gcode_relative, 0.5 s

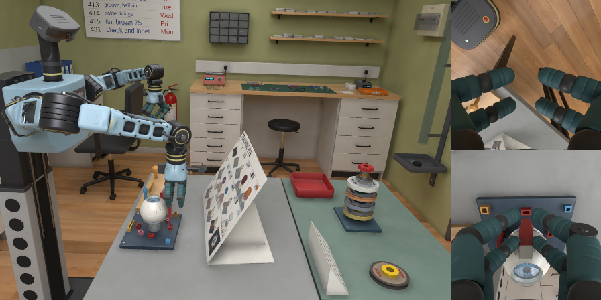R 524 -270 114, -3 0 -100, 0 -100 0, 10, tips 19 -14 131, 19 13 131, -19 14 131, -19 -14 131. L 335 343 202, 0 0 -100, 64 77 0, 20, tips 19 18 109, 19 -18 109, -19 -18 109, -19 18 109. Base. Camera 684 -1223 638, -1 94 -34, 100 3 3

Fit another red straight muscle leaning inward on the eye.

T1 G91 G1 X1.3 Y0.0 Z-21.5 A0.0 B0.0 C0.0 S10.6
T1 M100 (ring) 0.0 1.1 -0.1
T2 G91 G1 X0.0 Y0.3 Z-0.1 A0.0 B0.0 C0.0 S20.0
